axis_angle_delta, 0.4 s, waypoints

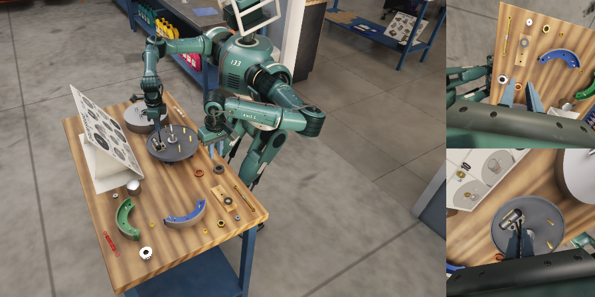R 480 31 137, -1 1 -100, -48 -88 0, 4. L 383 359 207, -1 -1 -100, 100 1 -1, 22. Base. Camera 767 1065 947, -38 -64 -67, -87 50 1

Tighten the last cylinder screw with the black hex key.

right position: 0.2 0.1 -0.2; rotation: 0.00 0.00 -1.00 55.5; gripper: 0.0
left position: 0.0 0.0 0.0; rotation: -0.99 0.11 0.08 0.9
base: -0.1 0.0 0.0
